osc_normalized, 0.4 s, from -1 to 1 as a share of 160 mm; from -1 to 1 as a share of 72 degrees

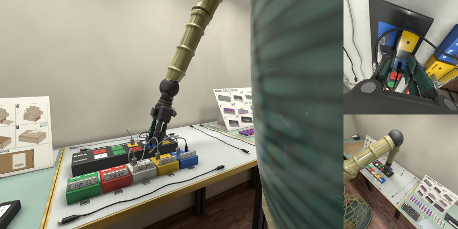R 659 -289 853, 12 29 -95, -94 35 -1, 30. Base. Camera 153 178 1096, 65 -74 -20, -75 -66 -2

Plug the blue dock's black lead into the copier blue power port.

[-0.160, -0.130, 0.381, -0.078, 0.042, -0.096, 0.47, 0.000, 0.000, 0.000]
